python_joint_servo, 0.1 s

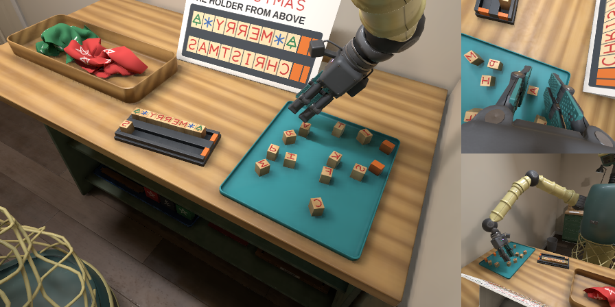R joints 119 22 21 76 -6 -62 60, 841 -214 86, -24 42 -88, 87 49 0, 35. Torso joints 612. Base. Camera 395 -594 523, 38 57 -73, 84 -54 1
arm.servo_j([2.075, 0.383, 0.365, 1.326, -0.105, -1.088, 1.049])
arm.gripper.move(0.035)
torso.move(0.612)
base.move(0.000, 0.000, 0.000)

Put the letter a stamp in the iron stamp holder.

arm.servo_j([2.072, 0.383, 0.365, 1.326, -0.105, -1.085, 1.048])
